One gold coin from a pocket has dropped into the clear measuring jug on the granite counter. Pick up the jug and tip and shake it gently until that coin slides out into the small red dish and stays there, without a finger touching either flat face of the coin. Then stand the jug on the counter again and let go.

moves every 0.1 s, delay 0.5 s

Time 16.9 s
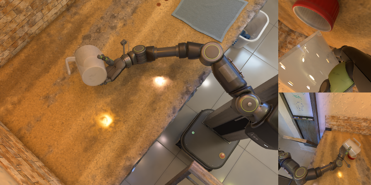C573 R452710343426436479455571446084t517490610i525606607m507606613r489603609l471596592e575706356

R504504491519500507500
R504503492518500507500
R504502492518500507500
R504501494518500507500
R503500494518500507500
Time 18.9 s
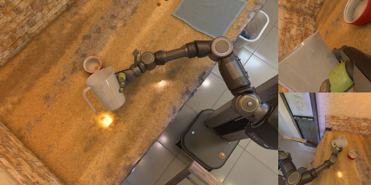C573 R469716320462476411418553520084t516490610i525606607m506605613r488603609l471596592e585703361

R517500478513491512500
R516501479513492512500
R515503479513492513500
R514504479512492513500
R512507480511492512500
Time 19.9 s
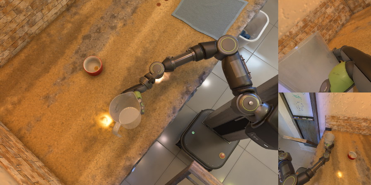C573 R487718298492515401401508509084t516490610i525606607m506605613r488603609l471596592e590705363

R501506499
R501502499
hold
R501500499
hold
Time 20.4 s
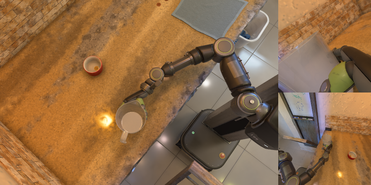C573 R490727294497520402400500503084t516490610i525606607m506605613r488603609l471596592e589710363

R501499499501500500500
hold
hold
Rt499506501i500494502m500497501r500497501
R500500499t499500500i500499500m500499500r500499500
Rt500499499i500501499m500501499r500501499l500501499
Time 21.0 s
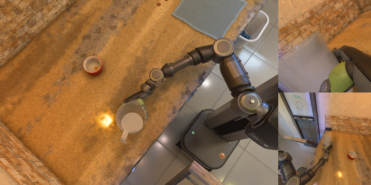C573 R490729294497520402400500503084t516490610i525606607m507605613r488603609l471596592e589711363

Rt500499499i500502499m500502499r500502499l500502499
R501499498t500499498i500502498m500503498r500503499l499503498
Rt500498498i500503498m500503498r500503498l499503498
Rt500493498i500508494m500509494r500507495l498508495
Rt500495499m500509494l498511492
Rr500508495l498510492
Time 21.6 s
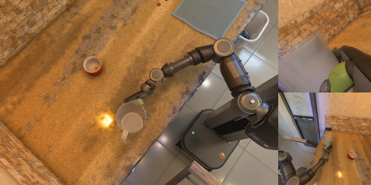C573 R490729294497521402400500503084t516488609i525607606m507606612r488604609l471596592e589711363

Ri500501499r500506496l499505495
R500499501r500505497l499503497
R501498505
R501497512
R501495520
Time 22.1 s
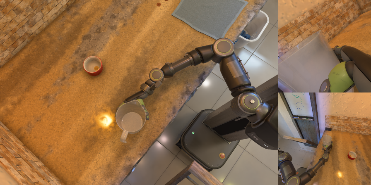C573 R490729294497521402400500503084t516483607i525614601m507614607r488610604l469605586e589711363

R501491527
R502488531
R502481531
R501472529
R501464521
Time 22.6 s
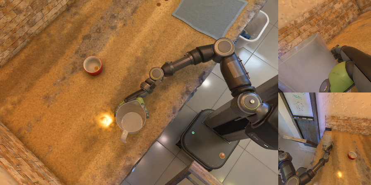C573 R490728296497521402400500503084t516482607i525616600m507617605r488617600l467611580e590710363

R501459511
R501463502
R500472499
R500484498
R500493498
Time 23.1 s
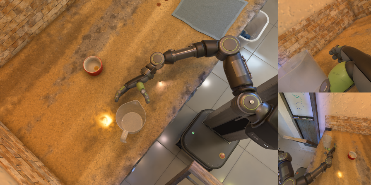C573 R490720311497521402400500503084t516482607i525616600m507617605r488617600l467611580e594707364

hold
hold
hold
hold
hold
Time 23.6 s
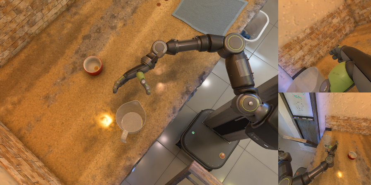C573 R491705315497521402400500503084t516482607i525616600m507617605r488617600l467611580e595701363

R500500498
hold
hold
R500500499
hold
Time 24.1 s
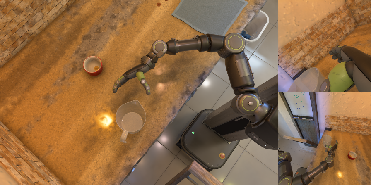C573 R491704315497521402400500503084t516482607i525616600m507617605r488617600l467611580e595701363

hold
hold
hold
hold
hold
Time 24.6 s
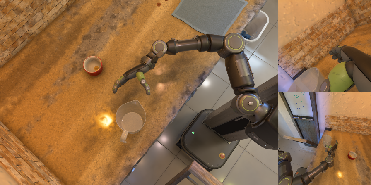C573 R490704314497521402400500503084t516482607i525616600m507617605r488617600l467611580e595701363

done
